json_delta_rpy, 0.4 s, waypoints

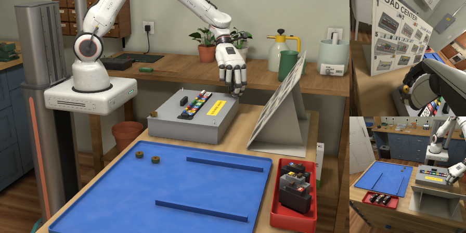R 631 166 95, -1 -1 -100, 58 -82 0, 30, tips 21 40 176, 34 91 178, 9 91 178, -14 57 91, -30 55 81. Base. Camera 950 -1406 599, -32 87 -36, 94 34 -2

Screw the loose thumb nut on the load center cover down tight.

{"arm": {"position": {"x": -1.0, "y": 0.6, "z": -0.3}, "rotation": {"roll": 0.7, "pitch": -0.2, "yaw": 44.4}, "grip": 0.21, "thumb": {"thumb_x": 0.1, "thumb_y": 1.1, "thumb_z": 0.0}, "index": {"index_x": 0.0, "index_y": 0.1, "index_z": 0.0}, "middle": {"middle_x": 0.0, "middle_y": -0.3, "middle_z": 0.0}, "ring": {"ring_x": 0.0, "ring_y": 0.4, "ring_z": 2.2}, "little": {"little_x": 0.0, "little_y": 0.0, "little_z": 3.0}}}
